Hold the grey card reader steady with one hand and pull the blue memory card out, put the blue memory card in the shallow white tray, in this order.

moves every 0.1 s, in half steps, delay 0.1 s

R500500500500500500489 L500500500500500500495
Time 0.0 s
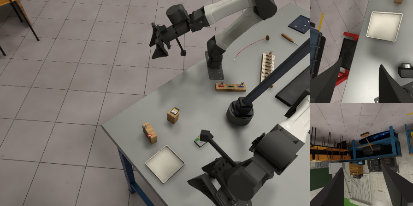C554 R501686461411546492517515403075 L534673310447584504565538566075

R508502489502496497500 L501500506497510498500
R521504468506488495478 L502502514494526495494
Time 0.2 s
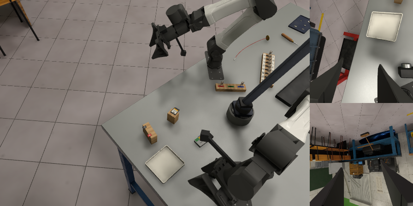C554 R502686460412546491518515403075 L534673310447585504566538564070

R541508443514476491500 L503502522487550490500
R559510422522466487467 L504502531482572487495
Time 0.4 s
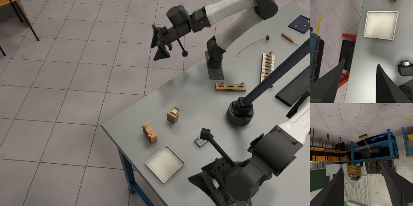C554 R505687455414549487525518405075 L534674313450586509576538553064

R573516410528460483500 L508502536479586484500
R578516411531458486471 L513504535478588486495
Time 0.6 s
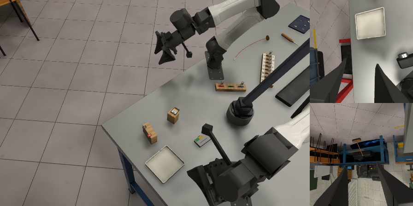C554 R512689445419555480538523411042 L535674316459589517589537526059

R576508412533456490500 L515504534478590489500
R575502411535454494489 L516506532478592489494
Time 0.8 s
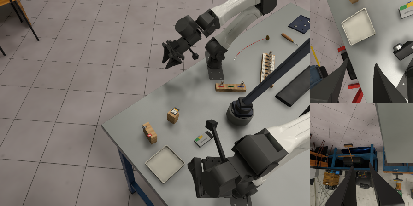C554 R520691436426562475552530420030 L536675320468592522594534495054

R570500410534454498500 L517510533480592490500
R572506409534454498490 L518512536479594492495
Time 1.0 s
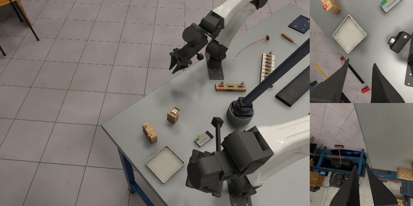C554 R527691427431566470564537433019 L538676323478595524588530464048

R570508407536454499500 L518516539479596492500
R568508403538452503500 L517518543479596494497
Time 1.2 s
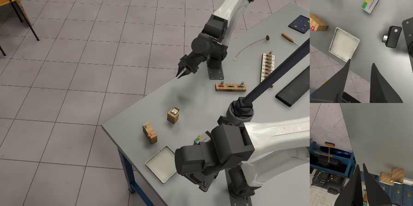C554 R534693418437570467574543448009 L540678327489597523573524436043

R563506397537450508500 L517522548481598496500
R561506393537452511500 L513526552481598496500
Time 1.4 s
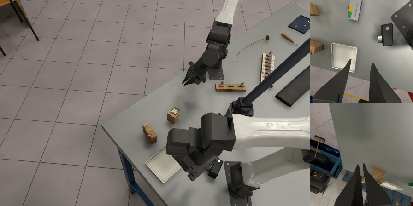C554 R541694407442573465581549467009 L542680332498598519548518414040

R558506391538450513500 L510532560482598497500
R554508385536450515503 L509536567484598498500
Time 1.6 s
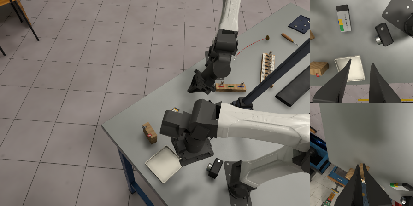C554 R546695396445575464583555488009 L544683338506599512517511402040

R548510383534450518503 L509542574484598498500
R545512378534448521495 L510548580485598496500
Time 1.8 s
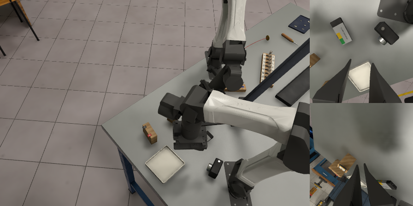C554 R551696384447576463580559508012 L545687345510599504484506401040

R539512382532450521500 L509548577487594498500
R532510394526456522500 L508544569490590497500
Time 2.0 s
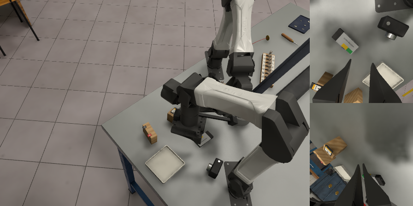C554 R555697372449577462573563528003 L547692352512599496453502412040

R526508417521464518500 L508536556492576497500
R519508434516472515500 L503528545494560498500
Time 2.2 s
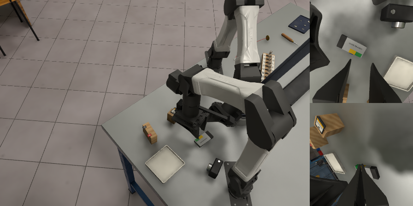C554 R558697364449576460565564541003 L548696357512599490432501427040

R514504455512482511500 L501518531496538499500
L496510519
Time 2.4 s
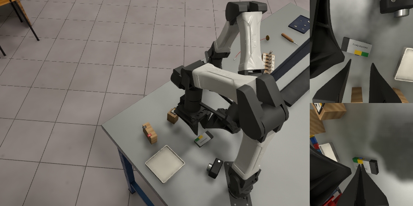C554 R559698359449576460560565547003 L549697360512598487422501437040

L494506511
L494502508500504503500
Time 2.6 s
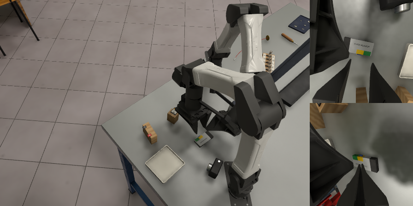C554 R559698359449576460559565548003 L549698360512598486421501438040

L494502508500504503494
R502506487502496507500 L495506506502504504500
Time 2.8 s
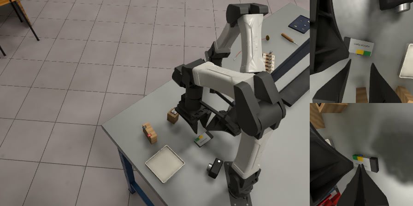C554 R559698359449576460559565548003 L549698361512598486421501438040

R505512471503494510500 L494508505505506506489
R507518465503494510500 L496514505508504506500
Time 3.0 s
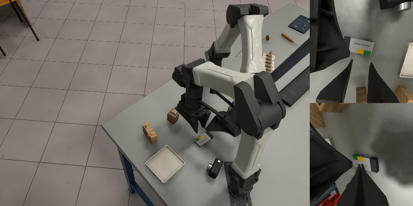C554 R559699357448575460557566550003 L548698361510599487421500439029

R506518469503494510500 L500516500512502504494
R503520482504494508500 L502514501516500505500
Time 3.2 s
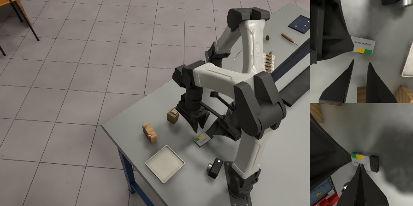C554 R560701355447575460554566552003 L548700361509599490421501439023

R502522494505494506500 L502512504518500506500
R507536508510496500500 L501514506518500506500
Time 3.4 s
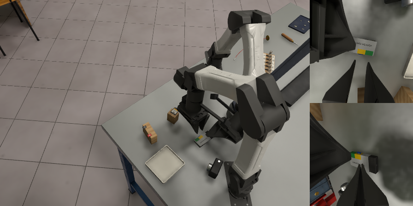C554 R560703354446574461553566553003 L548702362507600495421503439023

R515558526517496490500 L502516504516500505500
R523578540523496482500 L502514501515500504500
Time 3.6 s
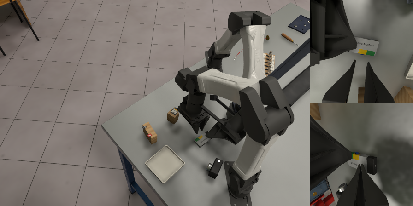C554 R560704354447575461553565554002 L549704362506600500421504439023

R531600556532496474500 L500510500512500504500
R533608563536496472500 L499506502509500502500
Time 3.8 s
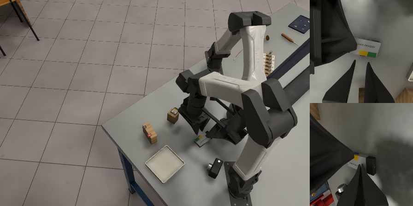C554 R560705354448576461553565554002 L549705362504600503421505439023

R535608564
L500498500504500501500
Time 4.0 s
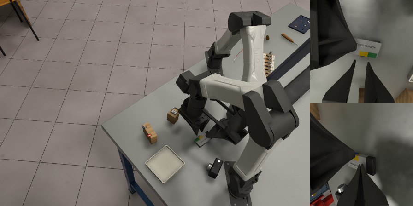C554 R561705354448576461553565555002 L549705362504600504421506439023

L500498500
hold
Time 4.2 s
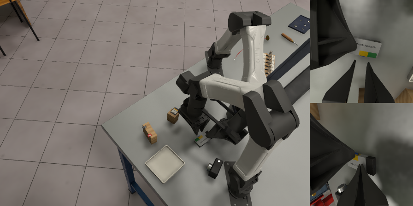C554 R561705354448576461553565555002 L549705362504600504421506439023

L501510498502500501500
L502526497497500500500
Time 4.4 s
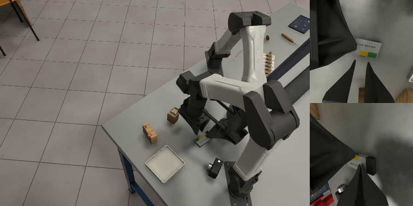C554 R561705354448576461553565555002 L549706362504600505421506439023

L502534494494498501500
L502532494493498502500
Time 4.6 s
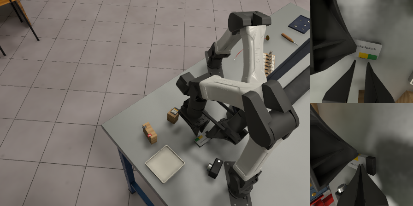C554 R561705354448576461553565555002 L549708362504600504421505439023

L504526491493498502500
L506520492
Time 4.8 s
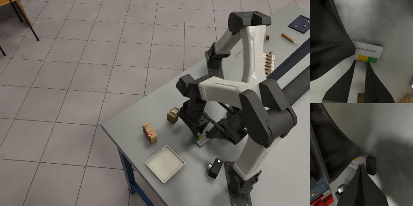C554 R561705354448576461553565555002 L549710362503600502421504439023

L506516492494500501500
hold
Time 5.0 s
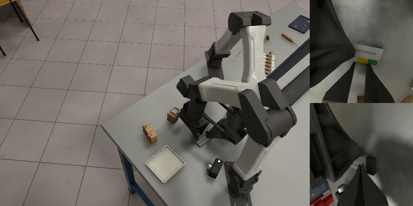C554 R561705354448576461553565555002 L549711362502600502421503439023

hold
L505508494496500499485
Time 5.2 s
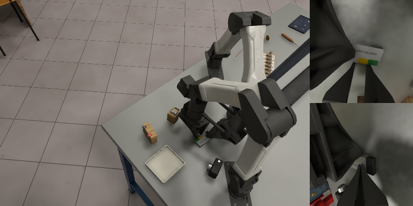C554 R561705354448576461553565555002 L549711362502600502421503439023

hold
hold
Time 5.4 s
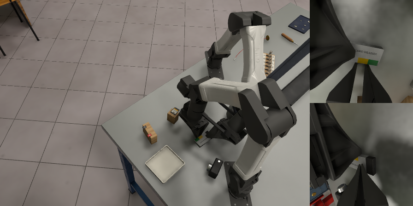C554 R561705354448576461553565555002 L549711362502600502421503439010

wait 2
L491506508500500503497
L471502531510500510500
L461500545516500512500
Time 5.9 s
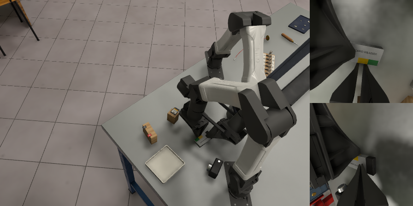C554 R561705354448576461553565555002 L549711362502600502421503439010

L457498553518500513500
L456498555
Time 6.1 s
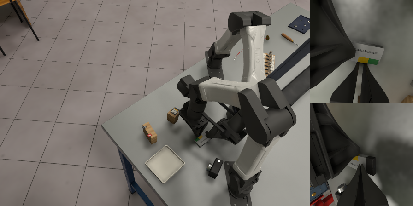C554 R561705354448576461553565555002 L548711363501600503421503439010

L458498549
L469500534510500510500
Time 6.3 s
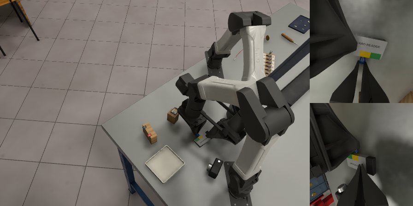C554 R561705354448576461553565555002 L545711367499600507421503439010

hold
hold
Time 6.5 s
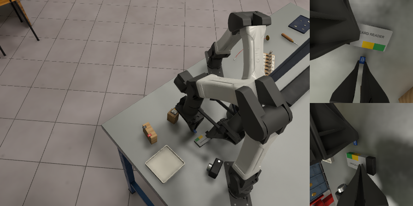C554 R561705354448576461553565555002 L543710369497600509421503439010

hold
R530602563537498475500 L490498507
R524578548527498481500 L488482506504502508500
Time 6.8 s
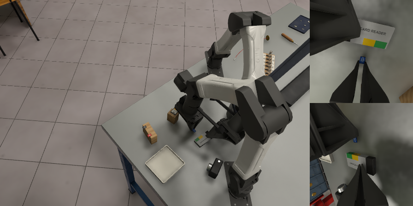C554 R561705354448576461553565555002 L543710369497599510421503439010

R515548534518498486500 L486464502505502514500
R508520516510498493500 L480452483505500516500
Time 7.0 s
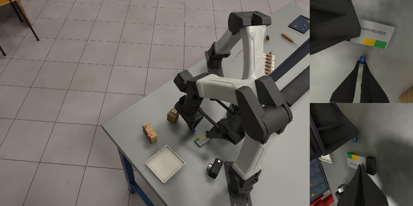C554 R560705354447576461553565554002 L543710369495599510421502439010

R506490505501500496500 L473450459504498518500
R508452506493510492500 L458462443506500519500
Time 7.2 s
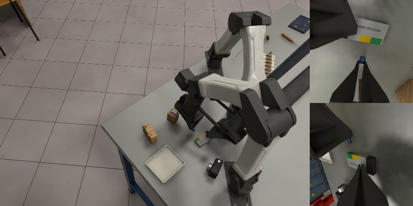C554 R560704354447575461553566554003 L541705367490599511421499439010

R516412515487520488500 L441478425506500519500
R514384528478528486500 L436490419505500516500
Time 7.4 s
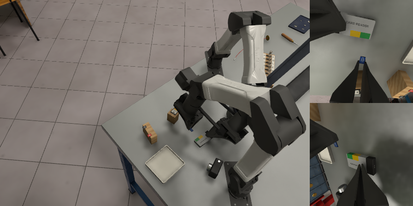C554 R560701356446576464556565552003 L536701362484598514421496439010

R508384546472528487516 L438492420506500515500
R497412573474530488500 L438492420508502516500
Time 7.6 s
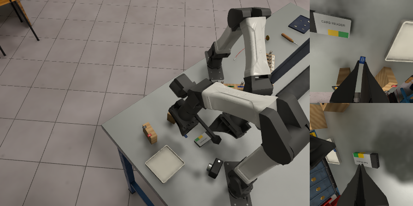C554 R561691359446576464564565541003 L530701354479596516422493438010

R487446593477530490528 L435492421507502518500
R481476611482530491500 L443494429507500518500
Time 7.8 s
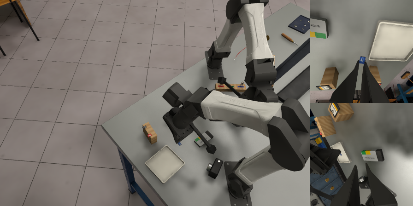C554 R560683366446575462570565528030 L523700346474595518422490438010

R475490616484532491519 L452498441507500518500
R472492607483532490500 L467506457506502515500
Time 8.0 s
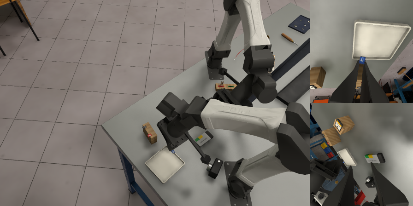C554 R559681376445574462575564517049 L518699340468593519423486438010

R474492591484532491519 L476512472504502511500
R480494573486526492500 L488510486
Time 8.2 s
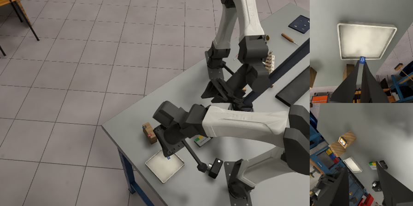C554 R557681386444574464578562505068 L515700336464591521423484438010

R485496554489520494500 L495504494
R491500536
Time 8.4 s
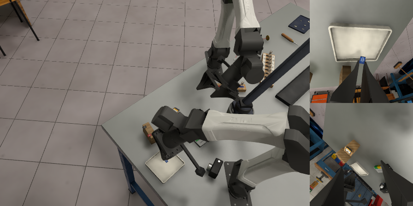C554 R555680391443574464580560496075 L514701335463591521423483438010

hold
R496502512
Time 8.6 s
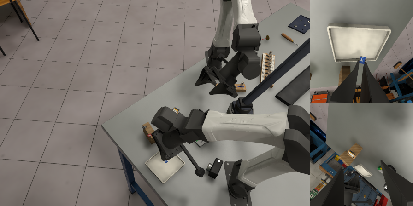C554 R555680393442574465580559493075 L513701334463591521423483438010

hold
L502504501
L503524502503502500500
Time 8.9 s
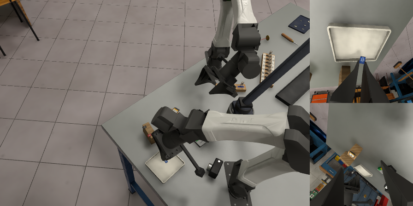C554 R555680393442574465580559493075 L513701334463591521423483438010

L508542503502502497500
L507546500500500497500
